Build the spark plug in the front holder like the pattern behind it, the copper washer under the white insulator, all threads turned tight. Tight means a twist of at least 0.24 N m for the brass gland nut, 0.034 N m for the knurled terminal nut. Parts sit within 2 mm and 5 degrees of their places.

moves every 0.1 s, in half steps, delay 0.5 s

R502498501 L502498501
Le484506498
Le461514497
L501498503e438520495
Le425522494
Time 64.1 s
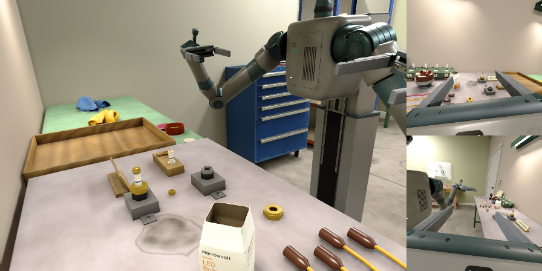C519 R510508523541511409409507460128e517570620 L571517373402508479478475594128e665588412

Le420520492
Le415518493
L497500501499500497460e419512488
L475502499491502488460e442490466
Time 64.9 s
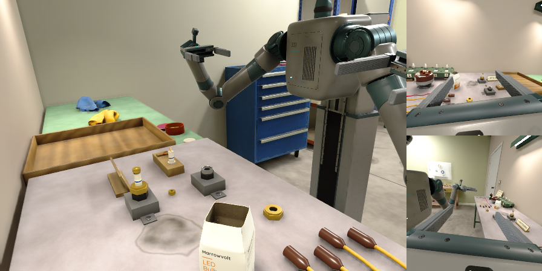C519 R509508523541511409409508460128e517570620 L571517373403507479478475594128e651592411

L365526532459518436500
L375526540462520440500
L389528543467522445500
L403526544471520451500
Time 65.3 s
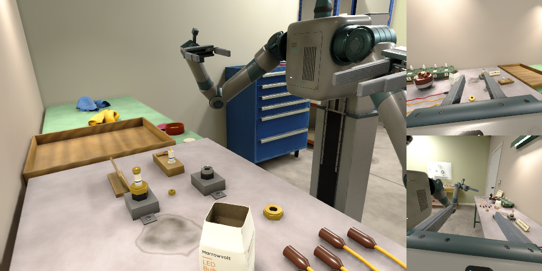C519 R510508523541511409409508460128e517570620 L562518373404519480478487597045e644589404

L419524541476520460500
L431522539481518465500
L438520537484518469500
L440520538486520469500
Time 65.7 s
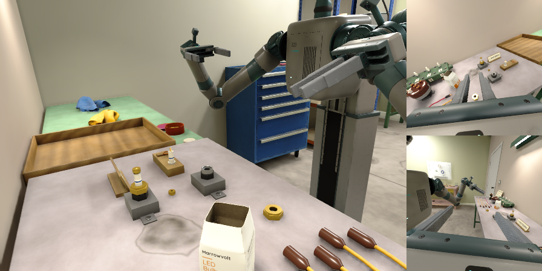C519 R509508523541511409409508460128e517570620 L541522377413545482487514598028e643567382

L436522543486522467500
L429524549485524465500
L422526557484526462500
L412530568483532458500e326476522
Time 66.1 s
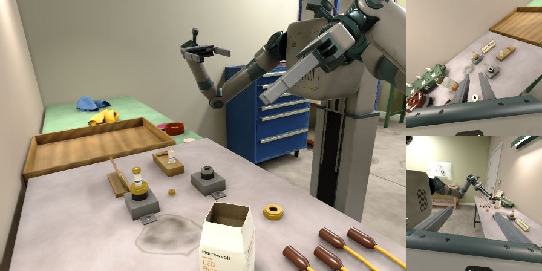C519 R510508523541511409409508460128e517570620 L528526383423562483501528596028e637543368

L403536580483538453500e329452527
L398542589483542452500e338430531
L396546592483542452500e343416539
L400550596487542453500e357412544
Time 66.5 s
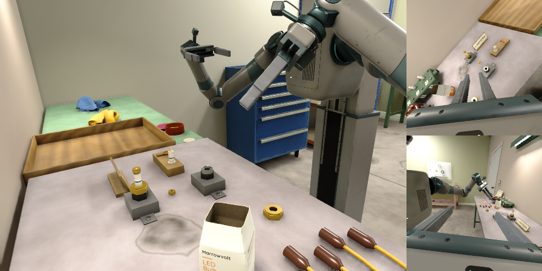C519 R510508523541511409409508460128e517570620 L517530389434573486517533593028e621535365

L402554594491542454500e361410554
L405560593495542456500e372410560
L407566592498542459500e374432573
L410572591499540461500
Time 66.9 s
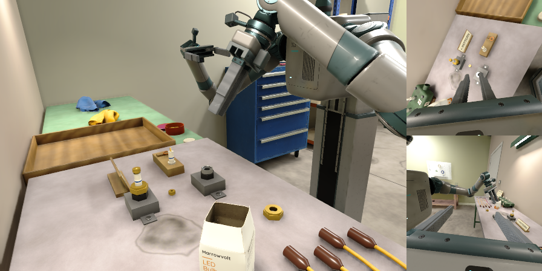C519 R509508523541511409409508460128e517570620 L502537401451587490543533584028e595529369

L415580588502538465500
L423586583503534469500
L434588572503530474500
R504498501 L451582554505524481500
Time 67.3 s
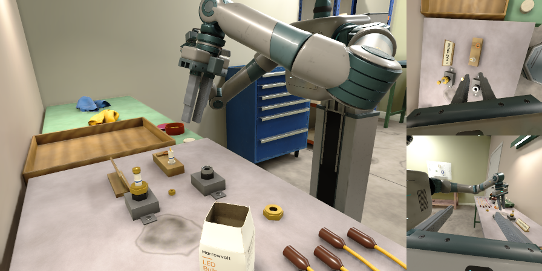C519 R509508523541510409409508460128e517570620 L487546415473596494568523570028e573515376

L467572537505516487500
L482548519
L493526508501504498500
L499508504
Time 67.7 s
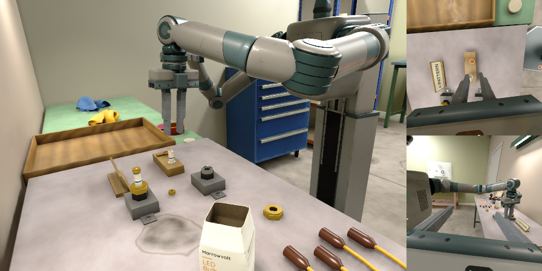C519 R509508524541510409409508460128e517570620 L474558428492600498583508554028e554511390

hold
L502500501
hold
hold
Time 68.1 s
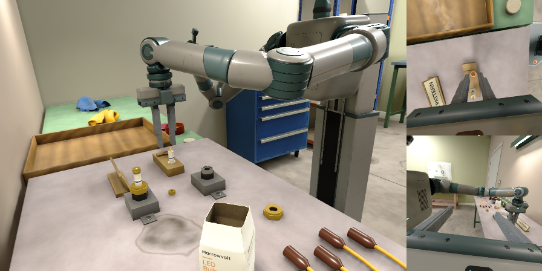C519 R509508524541510409409508460128e517570620 L468568434500600500588500547028e545514401

hold
hold
hold
L504496499
hold
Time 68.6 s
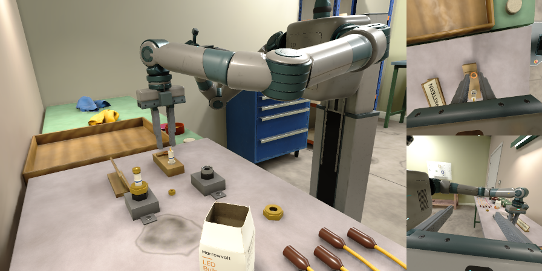C519 R509508524541510409409508460128e517570620 L468569434500600500589500547028e545515401

hold
L504496499
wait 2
L501506498
L501516498
L501524498
L501526498
L501522498
L503516499
hold
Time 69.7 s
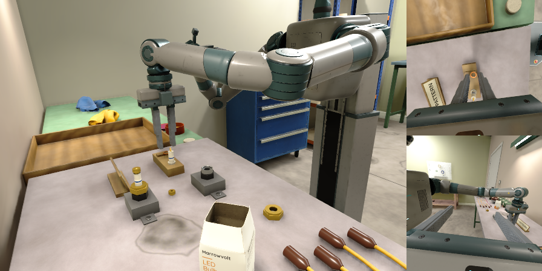C519 R509508524541510409409507460128e517570620 L468569434500600500588500547028e545515401

hold
hold
hold
hold
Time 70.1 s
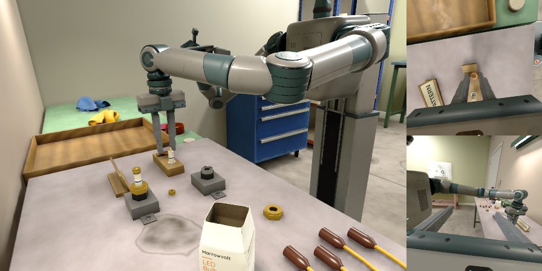C519 R509508524541510409409508460128e517570620 L468573434500600500589500547028e545517401

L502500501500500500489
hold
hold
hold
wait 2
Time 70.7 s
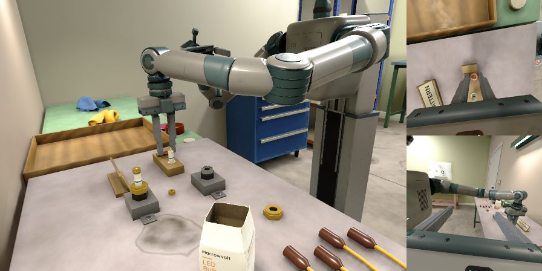C519 R509508524541510409409507460128e517570620 L468574434500600500589500547028e545517401

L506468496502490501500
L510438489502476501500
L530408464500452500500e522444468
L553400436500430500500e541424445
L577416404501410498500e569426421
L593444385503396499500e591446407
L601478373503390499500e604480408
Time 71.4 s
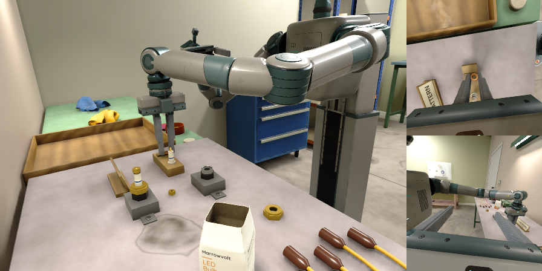C519 R509508524541510409409508460128e517570620 L468574434500600500588500547020e545517401

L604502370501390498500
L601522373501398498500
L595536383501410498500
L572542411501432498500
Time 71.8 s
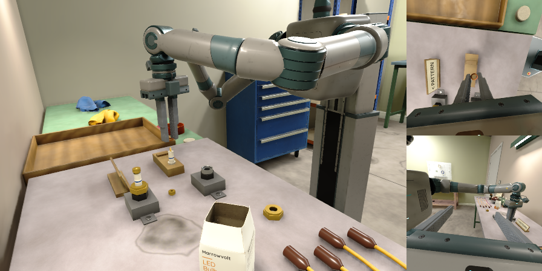C519 R509508524541510409409507460128e517570620 L473560426499600499569501572021e551507393

L548538443500454500500
L525526473
L510514489
hold
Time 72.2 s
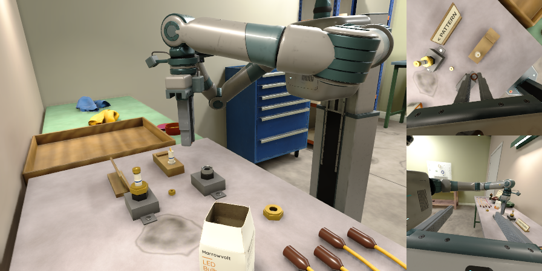C519 R509508524541510409409508460128e517570620 L488558406500600500519500598020e568505379

hold
hold
hold
hold
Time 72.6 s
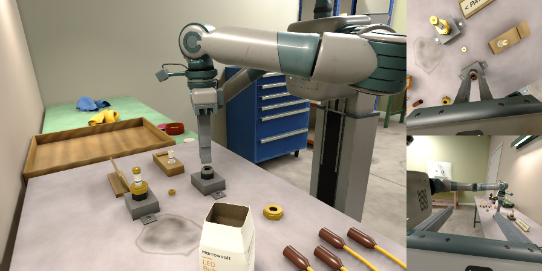C519 R510508523541511409409507460128e517570620 L497564395500600500488499599020e579509372

hold
hold
L501498504
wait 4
L504504501
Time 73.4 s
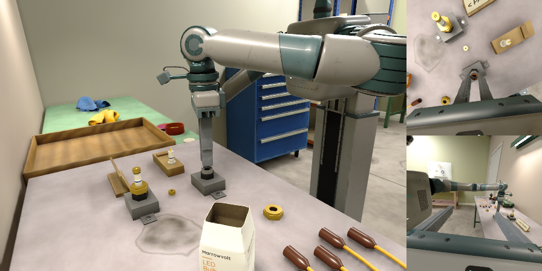C519 R510508524541510409409508460128e517570620 L498565394500600500487500599020e579509372

L504512501
L504516501
L502516501
L502512501
L502508501
